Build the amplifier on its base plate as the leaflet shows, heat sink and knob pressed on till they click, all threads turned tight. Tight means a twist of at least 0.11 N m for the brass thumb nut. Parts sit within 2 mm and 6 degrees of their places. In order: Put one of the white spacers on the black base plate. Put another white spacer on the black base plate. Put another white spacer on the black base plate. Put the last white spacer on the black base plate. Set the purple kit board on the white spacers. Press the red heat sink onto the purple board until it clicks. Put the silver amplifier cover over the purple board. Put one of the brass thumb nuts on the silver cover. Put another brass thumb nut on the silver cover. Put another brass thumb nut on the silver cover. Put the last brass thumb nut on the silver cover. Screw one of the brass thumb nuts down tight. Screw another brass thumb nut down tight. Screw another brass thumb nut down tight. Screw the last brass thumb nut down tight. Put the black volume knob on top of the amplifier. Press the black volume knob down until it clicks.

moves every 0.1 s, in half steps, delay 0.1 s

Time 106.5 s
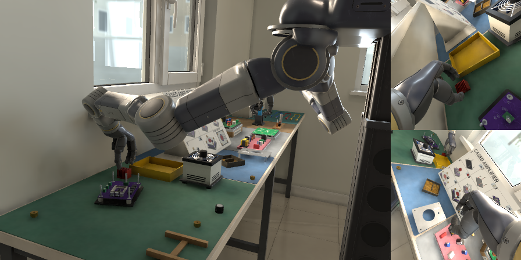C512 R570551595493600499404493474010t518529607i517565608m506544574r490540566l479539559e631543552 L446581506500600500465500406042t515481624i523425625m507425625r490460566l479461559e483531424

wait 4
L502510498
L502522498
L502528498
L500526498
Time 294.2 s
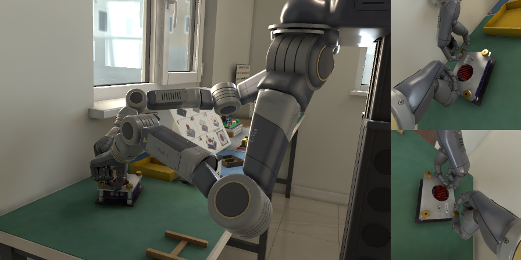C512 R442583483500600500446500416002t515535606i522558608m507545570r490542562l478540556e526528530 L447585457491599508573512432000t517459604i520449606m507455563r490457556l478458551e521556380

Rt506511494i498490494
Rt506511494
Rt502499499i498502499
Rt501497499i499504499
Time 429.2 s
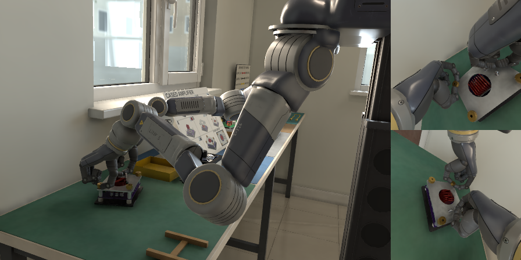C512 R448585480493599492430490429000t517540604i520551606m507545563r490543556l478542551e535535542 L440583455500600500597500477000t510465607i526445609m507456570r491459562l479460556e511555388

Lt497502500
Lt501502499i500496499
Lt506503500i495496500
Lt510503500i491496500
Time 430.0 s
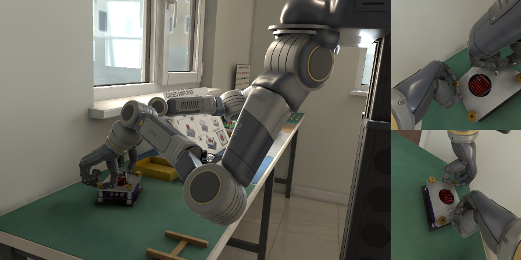C512 R448585480493599492430490429000t517540604i520551606m507545563r490543556l478542551e535535542 L440584454500600500597500477007t519469606i518439608m507456570r491459562l479460556e511555388

Lt499491497i502510497
hold
Lt498492497
Lt498491497
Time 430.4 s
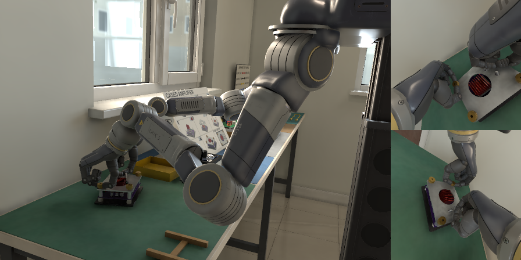C512 R448585480493599492430490429000t517540604i520551606m507545563r490543556l478542551e535535542 L440583455500600500597500477003t517467607i519443608m507456570r491459562l479460556e511555388

Li502508496
Lt498490496i502509496
Li502509496
Lt499490496
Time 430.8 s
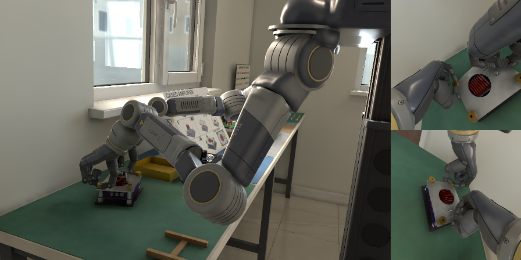C512 R448585480493599492430490429000t517540604i520551606m507545563r490543556l478542551e535535542 L440583455500600500597500477002t512466607i522444608m507456570r491459562l479460556e511555388

Lt500489497i500509497
Lt498498500i503501500
Lt497501500i503499500
Lt497502500i503497500
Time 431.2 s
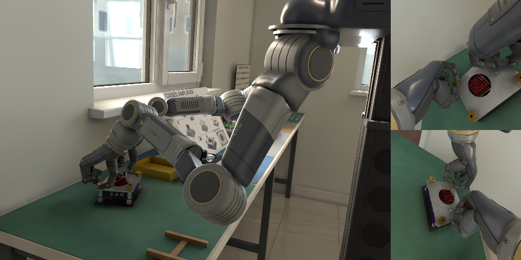C512 R448585480493599492430490429000t517540604i520551606m507545563r490543556l478542551e535535542 L440583455500600500597500477001t509466607i527444609m507456570r491459562l479460556e511555388

Lt499502500i501497500
Lt504502500i497496500
Lt509503500i493495500
Lt511503500i491496500
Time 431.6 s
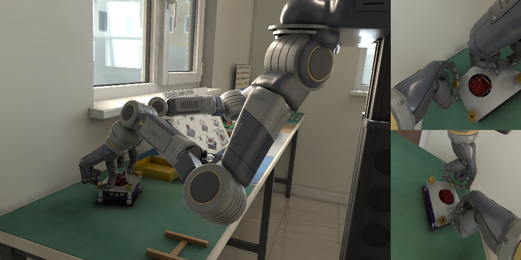C512 R448585480493599492430490429000t517540604i520551606m507545563r490543556l478542551e535535542 L440584454500600500597500477005t510468607i526440609m507456570r491459562l479460556e511555388

Lt508500499i494500499
Lt503496498i497505498
Lt500492498i500509498
Lt500491497i501510497
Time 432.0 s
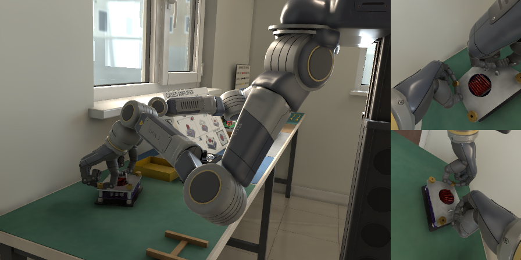C512 R448585480493599492430490429000t517540604i520551606m507545563r490543556l478542551e535535542 L440584455500600500597500477004t518468606i518442608m507456570r491459562l479460556e511555388

Lt499492497
Li502508497
Lt498492497
Lt498491496
Lt498491496i502509496
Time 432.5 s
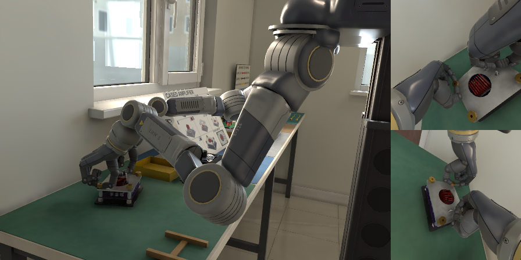C512 R448585480493599492430490429000t517540604i520551606m507545563r490543556l478542551e535535542 L440583455500600500597500477003t517467607i519443609m507456570r491459562l479460556e511555388

Lt498490496i502509496
Li502509496
Lt499489496i500509496
hold
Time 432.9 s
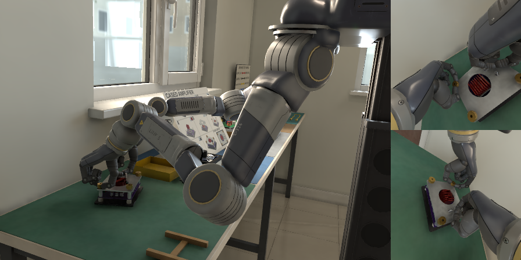C512 R448585480493599492430490429000t517540604i520551606m507545563r490543556l478542551e535535542 L440583455500600500597500477001t511466607i524445608m507456570r491459562l479460556e511555388

Lt497499500i502500500
Lt497502500i504497500
hold
Lt502502500i499496500
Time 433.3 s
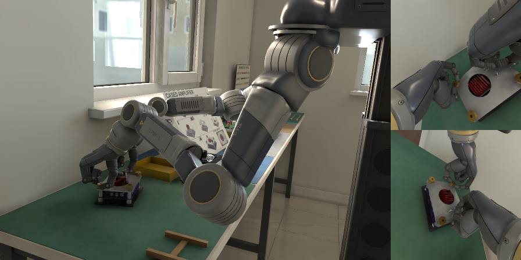C512 R448585480493599492430490429000t517540604i520551606m507545563r490543556l478542551e535535542 L440584455500600500597500477002t507466607i528443608m507456570r491459562l479460556e511555388

Lt507503500i494495500
Lt510503500i490496500
Lt509502500
Lt505498499i496503499
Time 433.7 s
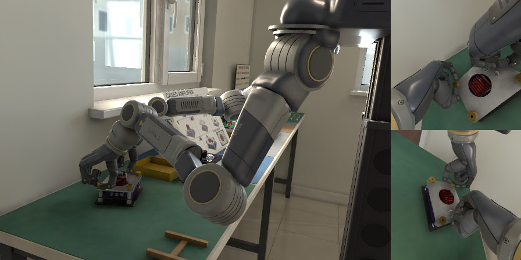C512 R448585480493599492430490429000t517540604i520551606m507545563r490543556l478542551e535535542 L440584454500600500597500477008t515470607i520438609m507456570r491459562l479460556e511555388

Lt502494498i500508498
Lt501491497i502510497
Lt499491497i502509497
Li501508497
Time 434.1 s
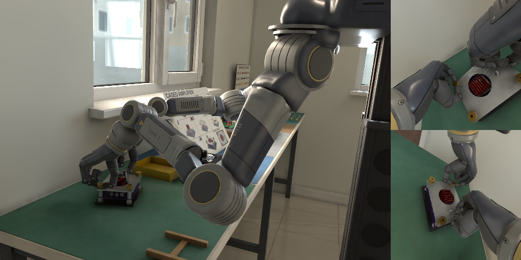C512 R448585480493599492430490429000t517540604i520551606m507545563r490543556l478542551e535535542 L440584454500600500597500477004t518468607i519442608m507456570r491459562l479460556e511555388

Lt498492497
Li502508496
Lt498491496
Lt498490496i502509496
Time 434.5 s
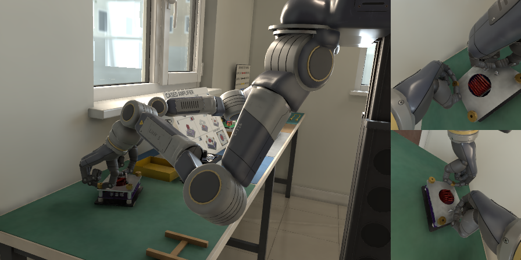C512 R448585480493599492430490429000t517540604i520551606m507545563r490543556l478542551e535535542 L440583455500600500597500477003t516467607i520443609m507456570r491459562l479460556e511555388

Li501509496
Lt500490496
Lt500489496i500509496
Lt498498500i503501500
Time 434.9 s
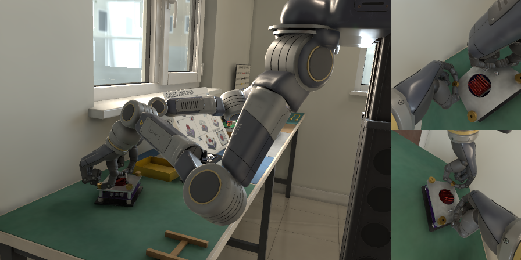C512 R448585480493599492430490429000t517540604i520551606m507545563r490543556l478542551e535535542 L440584455500600500597500477001t511466607i524444608m507456570r491459562l479460556e511555388

Lt497501500i504498500
Lt497502500i503497500
Lt499502499i500496500
Lt505502499i496496500
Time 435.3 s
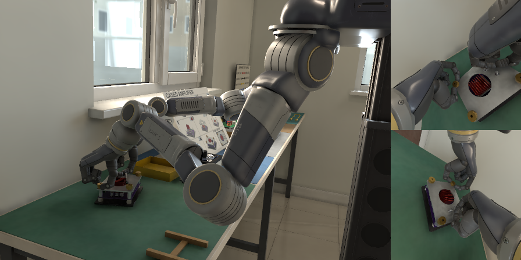C512 R448585480493599492430490429000t517540604i520551606m507545563r490543556l478542551e535535542 L440584454500600500597500477003t507467607i528443608m507456570r491459562l479460556e511555388

Lt509503500i491496500
Lt510502500i491497500
Lt507500500i495501500
Lt503496499i499506499
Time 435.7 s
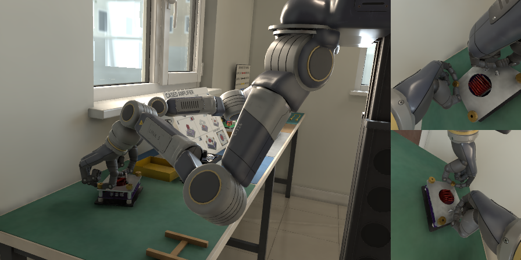C512 R448585480493599492430490429000t517540604i520551606m507545563r490543556l478542551e535535542 L440584454500600500597500477008t517470607i519438609m507456570r491459562l479460556e511555388

Lt501492498i501510497
Lt500490497i501510497
Lt499492497
Li502508496
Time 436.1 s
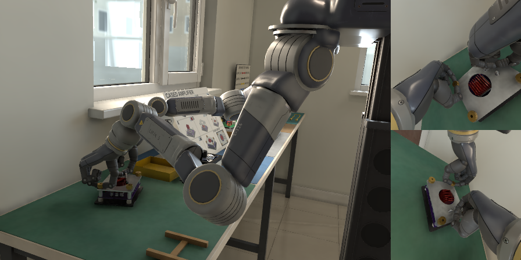C512 R448585480493599492430490429000t517540604i520551606m507545563r490543556l478542551e535535542 L440583455500600500597500477003t518467607i518442609m507456570r491459562l479460556e511555388

Lt498492497
Lt498491497i503509496
Lt498490496
Lt498490496
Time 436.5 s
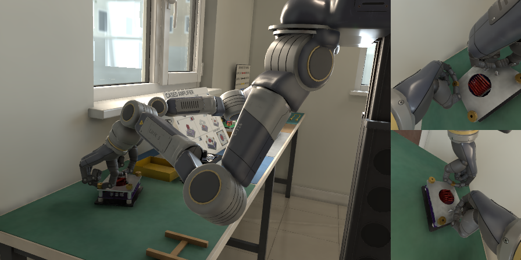C512 R448585480493599492430490429000t517540604i520551606m507545563r490543556l478542551e535535542 L440583455500600500597500477003t514467607i522443609m507456570r491459562l479460556e511555388

Lt499490496
Lt500489497i500509496
hold
Lt501494498i501505497
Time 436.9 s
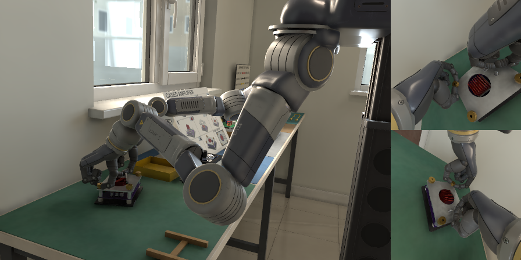C512 R448585480493599492430490429000t517540604i520551606m507545563r490543556l478542551e535535542 L440583455500600500597500477000t510465607i525445609m507456570r491459562l479460556e511555388

L498502500t499500499i502500499
Lt497502500i503496500
Lt498502499i501496500
Lt503503499i498495500
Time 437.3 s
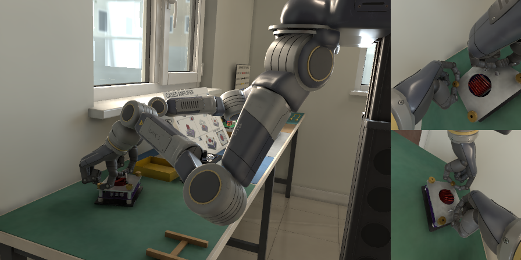C512 R448585480493599492430490429000t517540604i520551606m507545563r490543556l478542551e535535542 L440584455500600500597500477002t508466607i528443609m507456570r491459562l479460556e511555388

Lt507503500i493496500
Lt509502500i491497500
Lt499500500i501500500
Lt500500499i501499500m500500502r500500502l500500502
